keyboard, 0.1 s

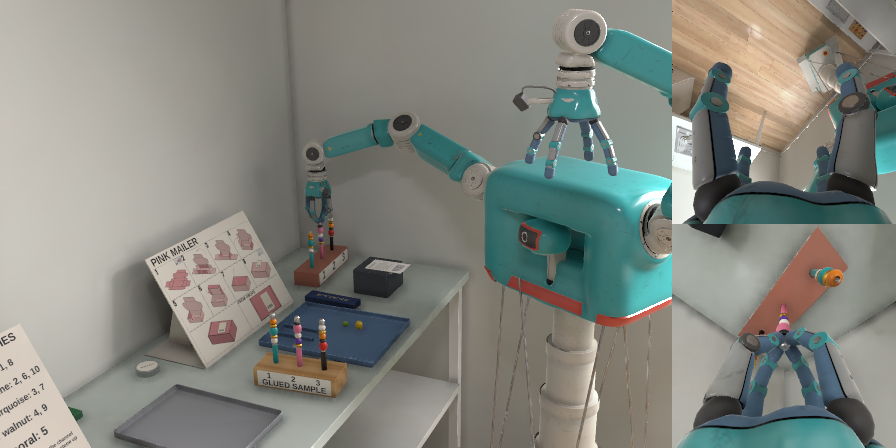R -81 714 2237, 1 100 1, -89 0 46, 8, tips 0 -10 123, 11 0 123, 0 11 123, -10 0 123. L 377 314 1231, -1 100 0, -75 -1 67, 126, tips 0 73 123, 73 0 123, 0 -73 123, -73 0 123. Base. Camera 1713, -1 31 95, 100 4 0

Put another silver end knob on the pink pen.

R> f3 s1 e5 x8
